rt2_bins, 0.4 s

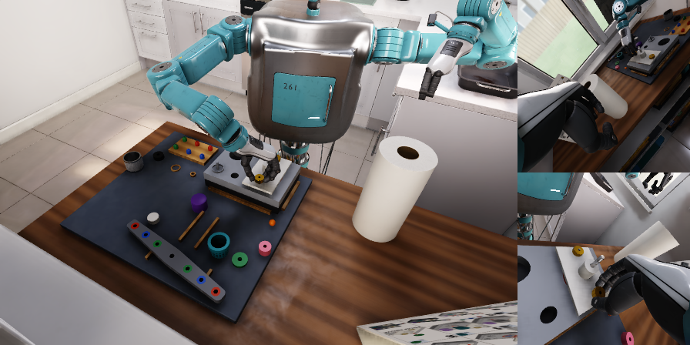R 505 -94 107, 0 -1 -100, -24 97 -1, 19, tips 15 30 124, 24 63 125, 7 64 125. L 330 298 280, 0 0 -100, -87 50 0, 12, tips 17 -27 106, 18 -66 108, 7 -43 74. Base. Camera 1066 -28 650, -72 -9 -68, -14 99 2

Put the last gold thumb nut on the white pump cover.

0 128 128 121 128 128 128 245 128 128 128 128 128 128 128 128 128 128 128 128 128 128 128 221 128 128 128 128 128 128 128 128 128 128 128 128
